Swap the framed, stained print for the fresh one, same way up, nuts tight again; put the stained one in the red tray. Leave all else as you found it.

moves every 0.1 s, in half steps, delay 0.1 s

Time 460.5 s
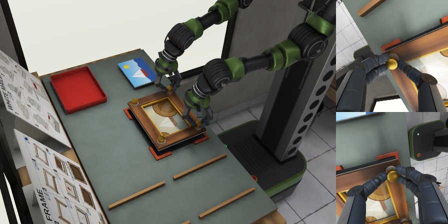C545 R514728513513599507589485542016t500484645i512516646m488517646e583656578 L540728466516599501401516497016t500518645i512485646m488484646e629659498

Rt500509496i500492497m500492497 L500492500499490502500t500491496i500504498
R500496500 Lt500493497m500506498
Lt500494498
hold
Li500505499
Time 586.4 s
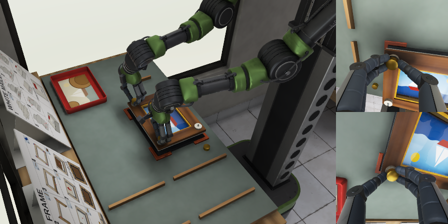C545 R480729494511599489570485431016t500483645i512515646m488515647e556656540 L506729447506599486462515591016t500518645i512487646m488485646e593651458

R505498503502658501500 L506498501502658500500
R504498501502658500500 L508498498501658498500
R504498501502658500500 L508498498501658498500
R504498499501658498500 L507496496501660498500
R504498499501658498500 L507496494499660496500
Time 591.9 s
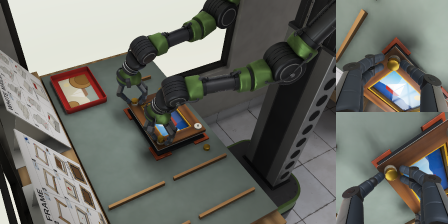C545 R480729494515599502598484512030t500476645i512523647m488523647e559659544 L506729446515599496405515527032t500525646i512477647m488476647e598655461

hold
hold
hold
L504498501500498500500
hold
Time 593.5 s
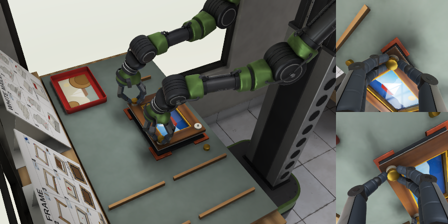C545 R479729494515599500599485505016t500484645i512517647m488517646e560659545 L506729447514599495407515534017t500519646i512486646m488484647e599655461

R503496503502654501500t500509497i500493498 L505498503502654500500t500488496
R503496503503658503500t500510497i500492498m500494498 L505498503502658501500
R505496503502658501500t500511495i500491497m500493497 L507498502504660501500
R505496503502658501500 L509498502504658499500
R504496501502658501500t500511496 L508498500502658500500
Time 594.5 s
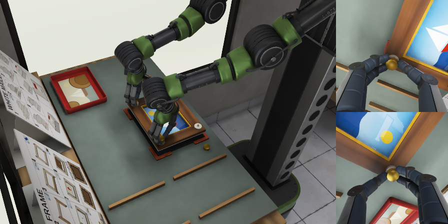C545 R480729495493599487452485413015t500484645i512516646m488516646e545648534 L506729447488599492578515561016t500519645i512486646m488485646e579638457

R503496495500660498500 L506496492498658499500
R503496495500660498500 L504498493498660499500
R501496496498660499500 L504498493496660499500
R501496494498660499500 L502498493496660499500
R499496494496660499500 L501496494496658499500
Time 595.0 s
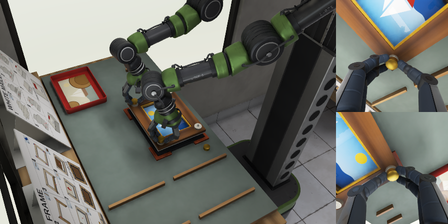C545 R481729494485599501401485501015t500483646i512516646m488516646e543648537 L507729447486599507590515460016t500518645i512486646m488485646e577637461

R499496496496660499500 L499496494496658499500
R497496497496660501500 L499498494496658501500i500506498
R495498497496660501500 L499498496496660501500
R496498499496660501500 L497498497497660503500
R496498499496660501500 L498496499497658503500
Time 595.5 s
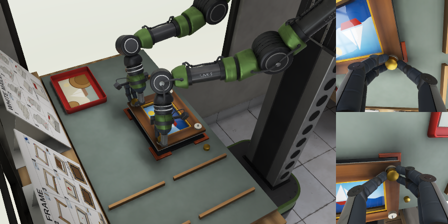C545 R480729494495599515465484592015t500483646i512516646m488515646e551655544 L506729446501599516495516401015t500517645i512485646m488484647e590650465

R496498499497660503500 L498496499497658503500
R496498499497658503500 L500498500499656502500
R496496501497650505500 L500498500499648502500
R496496499495610505500 L500498500497610505500
R496496499497564505500 L500496498497564505500
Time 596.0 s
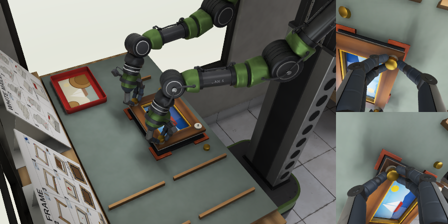C545 R480729494509599513555484582015t500483646i512516646m488516646e557659546 L506729447513599509417516446016t500517645i512485646m488484647e597655464

Rt500510496i500494498m500496499
Rt500508497i500495499m500496499
Rt500509496i500494498
Rt500510496i500492497m500494498
Rt500511496i500491497m500493498
Rt500507497i500494498m500495498 Lt500494498i500505498m500507498
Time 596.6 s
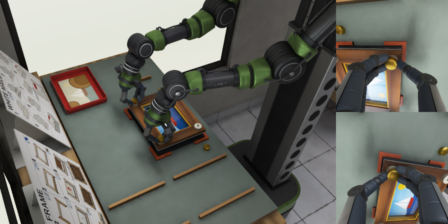C545 R480729494510599510570485570015t500484645i512517647m488517647e559660546 L506729446512599505408513463016t500517645i512485646m488484647e599656464

R502496500499494502500t500502500i500499500m500499500 L503498497500492498500t500499500i500501500m500502500
R502496500499476502500t500499500i500501500m500501500 L503498497500476498500t500501500i500499500m500499500
R504498499500436500500t500497500i500502500m500503500 L505498497500436498500t500502500i500498500m500498500
R504498499500396500500t500496500i500503500m500504500 L505498497500396500500t500503500i500497500m500497500
R506498499500366500500t500494500i500505500m500506500 L506500499500366500500t500505500i500494500m500495500
R506498499498350500500t500494500m500504500 L506498499500350500500t500506500m500495499
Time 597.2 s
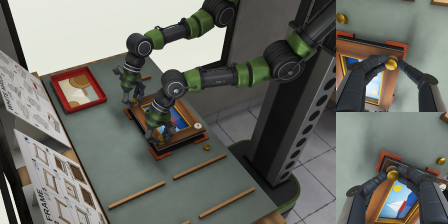C545 R480729494506599514540485590022t500480646i512520647m488520647e557659546 L506729446511599510428515433022t500520646i512482646m488480647e597654464

R506498499498342499500 L503496497498342500500t500504500i500496500
R504496499496338499500t500498500 L505496497498338500500m500498499
R504496499498336499500 L503496497496336499500
R506496499498336499500 L506498499498336499500i500499500
R506496501498338499500 L506496499498338499500
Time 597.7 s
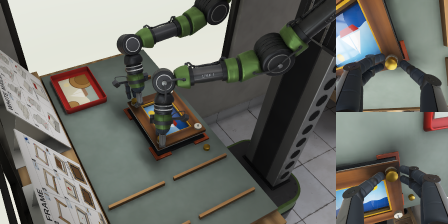C545 R480729494492599513448485584031t500475646i512523647m488523647e550655544 L506729446498599515515516402031t500525646i512477646m488476646e589648465

R506496501499338496500 L508496500498338499500
R507496502500338498500 L508496500498338499500
R507496502501338498500 L509496502499338496500
R507496502501338498500 L509496502501338498500
R505496503501338498500 L507494502501336498500
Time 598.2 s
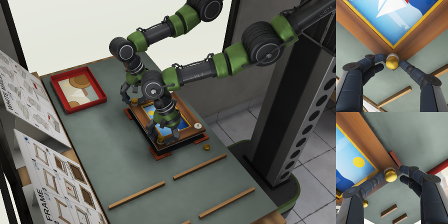C545 R480729494485599497403485479031t500475646i512523647m488523647e543648536 L506730447485599503597515481031t500525646i512477646m488476646e575635460

R503496503501338498500 L509494502501336498500
R503496503501338498500 L505494503501336498500
R503498503502336500500 L507496504501338498500
R503498503502336501500 L505496505502338500500
R501498504502336501500 L503496503502338500500
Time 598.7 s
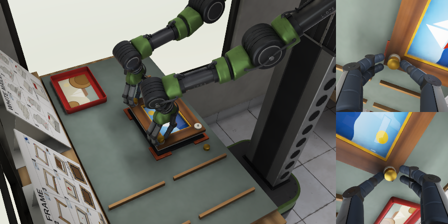C545 R480729494495599485466484407031t500475646i512523647m488523647e545649534 L506729446490599489568515572031t500525646i512477646m488476646e578638457

R499496502502338501500 L503496503502338501500
R500498502504338501500 L501496504502338501500
R500498502503338503500 L501498504502338501500
R500498502501338504500 L500498502502336501500
R500498500501338504500 L500498500502338501500
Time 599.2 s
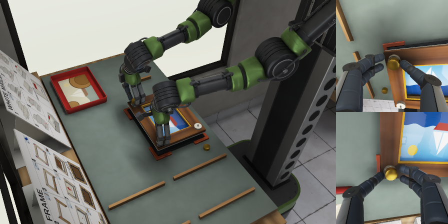C545 R480729494511599489568485429031t500475646i512523647m488523647e554655539 L506729446505599486465515592031t500525646i512477646m488476646e591649458

R500498500501342504500 L500498500501342504500
R498496499501350504500 L498498500501350504500
R498496499499386504500 L499498502501386504500
R496496499499432504500 L497496503501432504500
hold
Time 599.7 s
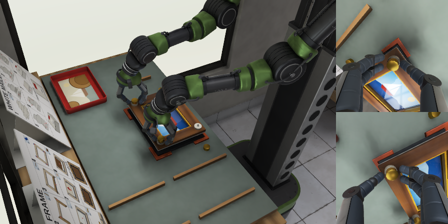C545 R480729494514599504596485523031t500475646i512523647m488523647e560659545 L506729446515599497403515517031t500525646i512477646m488476646e599655462

hold
hold
hold
R504498501t500503500i500496500m500497500 L504498499t500497500i500502500m500502500
R504498501500500498500t500511500i500494500m500495500 Lt500489500i500510500m500510500
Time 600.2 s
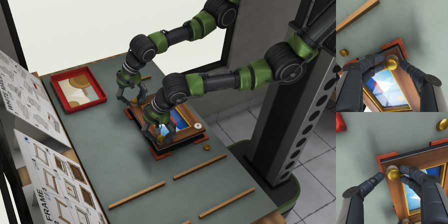C545 R479729494512599505593486535031t500475646i512523647m488523647e560660545 L506729446514599500401514504031t500525646i512477646m488476646e599655462

Rt500505500i500494500m500495500 L504498499t500497499i500502500m500502500
R502498501500506500500t500506500i500494500m500495500 L504498501500506500500t500494498i500505499m500505499
R502498501500526500500t500501500i500498500m500495500 L504498501500524500500t500499500i500505500m500505500
R503498503500552500500i500499499m500495500 L502498501500550500500t500501500i500504500m500504500
R503498503500588500500t500505498i500495498m500497499 L505498503500588500500i500504501m500499501
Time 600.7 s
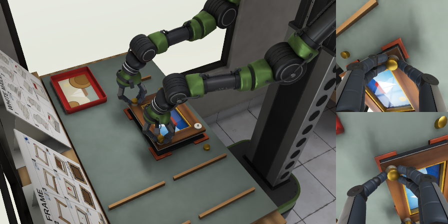C545 R479729494514599504595486529019t500482646i512519648m488517647e560660545 L506729446514599498402514510019t500519645i512484646m488483646e599656462

R503498503500620500500t500509497i500492498m500496498 L505498503500622500500t500496499i500500499m500501500
R501498506500642500500t500509496i500493498 L505500505500644500500t500491497i500503498m500504498
R501498506500652502500t500509496m500496498 L503498505502654501500t500488496i500504497m500507497
R503498505502656501500 L505498505502656501500t500489496i500505498
R505496505502658501500t500509497i500493498m500495498 L507496502504658501500
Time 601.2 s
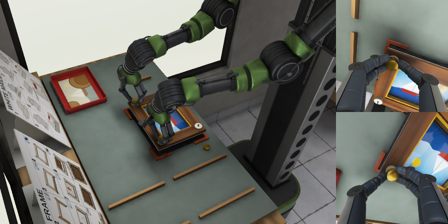C545 R480729494513599491584484448016t500483645i512517647m488516646e557658541 L506729447509599487444516581016t500519645i512487645m488484646e595652459

R505496503502658501500t500510496i500492497m500494498 L509496502504658501500i500503499m500506498
R505496503502658501500t500511496 L508496500502658500500
R506496501504658499500 L510496500502658500500
R506496501504658499500 L510496498501658498500
R506496499502658500500 L509496496499658496500
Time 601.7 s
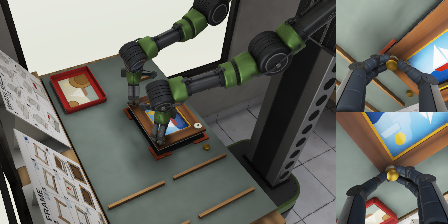C545 R480729495499599485493485401015t500483645i512516647m488516646e549651536 L506729447492599487545515588016t500519645i512488645m488484646e584643457

R506496499502658500500 L509496494499658496500
R505496497501658498500 L509496494500660498500
R505496497500658498500 L508494492500660498500
R503496495500660498500 L508496490498660499500
R503496495500660498500 L506496490496658499500
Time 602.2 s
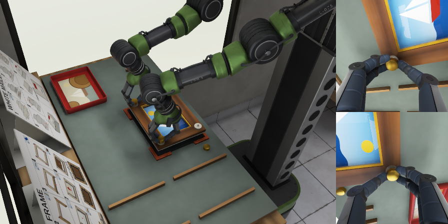C545 R481729494486599496406485470015t500483645i512516646m488515646e543647536 L507730447485599503598515491015t500518645i512487645m488484646e575635460

R501496494498660499500 L503496489496658499500
R501496494498660499500 L502496489496658501500
R499496496498660500500 L498496490496660501500
R497496497498660500500 L498496492494660501500
R497496497496660501500 L496496493495660503500
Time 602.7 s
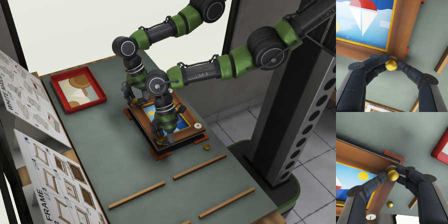C545 R481729494489599511422485561015t500483645i512516646m488515646e546651540 L507730447494599515548516414015t500517644i512487645m488483646e583643463

R495498497496660501500 L497496495497660503500i500506498
R495498497497660503500 L497496497497658503500
R496498499497658503500 L498496499497658503500
R496496501497656505500 L496496499497656503500
R496496501497650505500 L498496500497648505500
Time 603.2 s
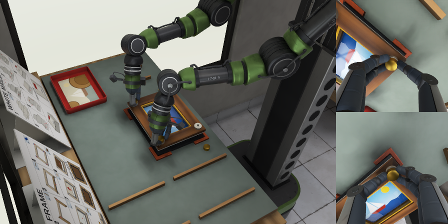C545 R480729494506599515528484595015t500483645i512516646m488515646e556658546 L506730446511599512437516424015t500517644i512487645m488483646e596654464

R496496499497612505500 L498496500497610505500
R496496499497566505500 L498496500497564505500
hold
Rt500507498i500494499m500496499
hold
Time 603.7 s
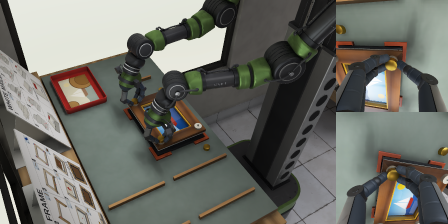C545 R480729494511599510570485570016t500484645i512517647m488516646e559660546 L506730446513599505408514462015t500517644i512487645m488483646e599656464

hold
R500498500500494502500t500506498i500495498m500496498 L502496500500496500500t500494498i500504499m500507498
R502498501500482502500t500502499i500498499m500498499 L502496500500482500500t500498499i500502499m500503499
R502498501500444500500t500499500i500501500m500501500 L504496499500446500500t500501500i500499500m500499500
R504498501500404500500t500498500i500502500m500502500 L504496499500404500500t500502500i500498500m500498500
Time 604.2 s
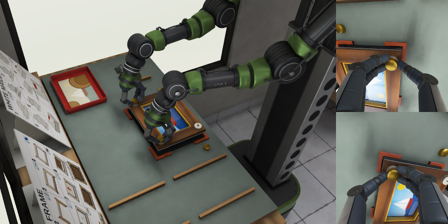C545 R480729494509599511562486577018t500483645i512518647m488517646e559660546 L506729446512599506412514454017t500518645i512486645m488482646e599655464

R504498501500372500500t500497500i500503500m500503500 L504498499500372500500t500503500i500496500m500497500
R506498499498352500500t500496500i500504500m500504500 L504498499500352500500t500503500i500496500m500496500
R506498499498342499500t500495500i500505500m500505500 L505498497498342500500t500503500i500496500m500497500
R506496499498338499500t500495499 L505496497496338501500i500496500
R506496499498338499500t500497500 L505498497496338501500t500502500i500496501m500499500
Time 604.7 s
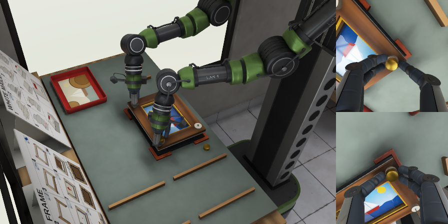C545 R480729494496599515472484595029t500476645i512523647m488522646e552656545 L507729446502599515489515402026t500522645i512481645m488478646e591651465

R506496499498338499500 L505498497498338499500i500496501m500499500
R506498501498338499500i500500499 L506498499498338499500t500501501
R506496501497338497500 L506496499498336499500t500501501i500498501m500499500
R507496502499338496500 L508494500500336498500
R507496502501338498500 L509494502500338498500
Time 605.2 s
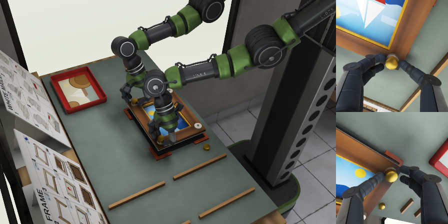C545 R480730494485599504405485527031t500475645i512524646m488523646e545651540 L506730446488599509577515438030t500524646i512477646m488477647e581642463

R507496502501336498500 L509494502500338498500i500499500
R505496503501336498500 L509496504500338498500
R503496503501338498500 L509496502501338498500
R503496503501338498500 L507496502501338498500
R503496503502338500500 L505494503502338500500
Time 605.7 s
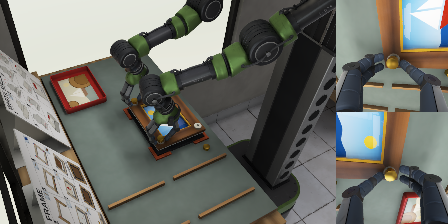C545 R480729494490599489434485427031t500475645i512524646m488523646e543647535 L506730447486599493590515541031t500524646i512476647m488477647e575635458

R501498504502336500500 L505496505502336500500
R501498504502336501500 L503496505502336500500
R501498504502336501500 L503496503504336501500
R500498502502338501500 L500496502504338501500
R500498502503338503500 L500498502502338501500
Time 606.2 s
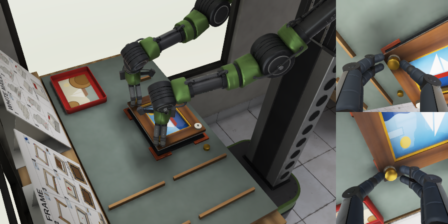C545 R480729494506599485537484409031t500475645i512524646m488523646e550652536 L506729446500599485501515599031t500524646i512476647m488477647e586645457

R500496500503338503500 L500498502502338501500
R500496500501338504500 L500498502502338501500
R498496500500342502500 L500498502500342502500
R498498500499346502500 L500498500501346504500
R498498499499378504500 L498498500501378504500
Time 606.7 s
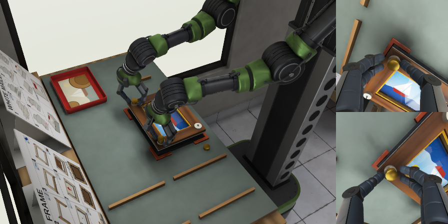C545 R480729494516599499598484492031t500475645i512524646m488523646e558658543 L506729446514599493412516546031t500525646i512476647m488477647e597654460

R498498499499424504500 L497496503501424504500
R498498500499464504500 L499496502501464504500
L500498502
hold
R502498501500498500500
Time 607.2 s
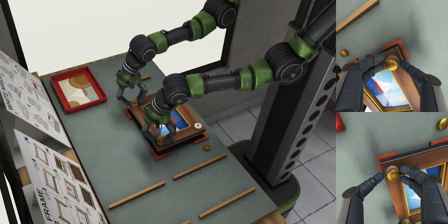C545 R479729494513599505593486535031t500475645i512524646m488523646e560660545 L506729446514599500401514504031t500525646i512476647m488477647e600656462

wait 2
Rt500501500m500499500 Lt500498500i500501500m500501500
R502498500t500509500i500492500m500491500 Lt500494500i500509500m500509500
R504496499500502500500t500502500i500499500m500499500 L502498500500498500500i500511500m500510500
Rt500506498i500495499m500495499 L502498500500500498500t500494500i500505500m500505500
R502498500500506500500t500505500i500496500m500495500 L502498501500504498500t500494500i500505500m500500499
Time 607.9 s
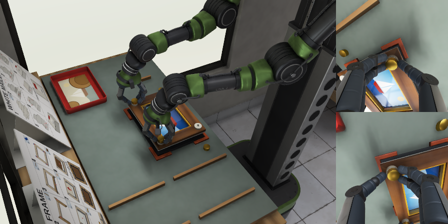C545 R479729494513599505593486535023t500480646i512520646m488519647e560660545 L506729446514599500401514504020t500520646i512484647m488482647e600656462

R502498501500524500500t500504500m500495500 L502498501500524500500t500495498i500502499m500504498
R500498502500550500500t500498501i500502501 L505498503500550500500t500492496i500505497m500508497
R503500503500588500500t500502499i500498499m500497499 L507498502500588500500t500492496i500506497m500509497
R503500503500620500500t500508497i500494498m500494498 L505498503500620500500t500490496i500506498m500509498
R503498505500642502500t500510496m500493497 L505498503500644500500t500488495m500509497
